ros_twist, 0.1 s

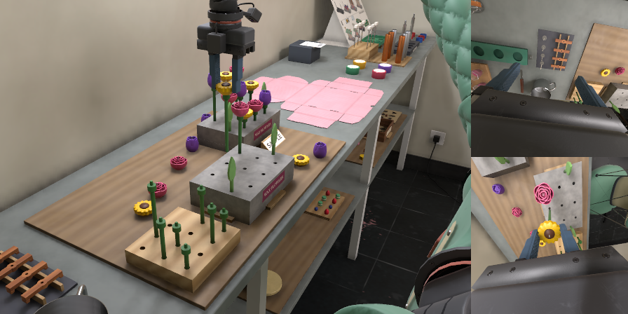R 637 -102 259, 0 0 -100, -100 -8 0, 40. L 767 418 280, 0 0 -100, 0 -100 0, 110. Camera 102 621 565, 51 -72 -47, -82 -58 0

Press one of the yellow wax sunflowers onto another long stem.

right_twist: {linear: {x: -0.002, y: 0.002, z: -0.060}, angular: {x: 0.00, y: 0.00, z: 0.00}}
right_gripper: {position: 0.039}
left_twist: {linear: {x: -0.004, y: 0.001, z: 0.002}, angular: {x: 0.00, y: 0.00, z: 0.00}}
left_gripper: {position: 0.110}
